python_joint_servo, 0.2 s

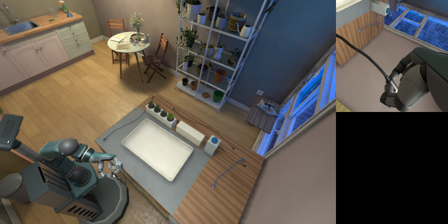R joints 58 -7 60 62 -79, 281 -404 1427, -14 -89 -44, 99 -9 -12, 4, tips 18 30 107, 19 54 108, 7 45 63. Torso joints 481. Base. Camera 305 -720 2159, 44 46 -77, 74 -67 2
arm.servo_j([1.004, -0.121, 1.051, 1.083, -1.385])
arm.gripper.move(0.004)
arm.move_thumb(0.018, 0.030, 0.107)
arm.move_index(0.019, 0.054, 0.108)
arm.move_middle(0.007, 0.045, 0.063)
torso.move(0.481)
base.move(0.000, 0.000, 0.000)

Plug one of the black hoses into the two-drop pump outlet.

arm.servo_j([1.012, -0.111, 1.012, 1.110, -1.393])
arm.gripper.move(0.000)
arm.move_thumb(0.017, 0.031, 0.106)
arm.move_index(0.020, 0.048, 0.104)
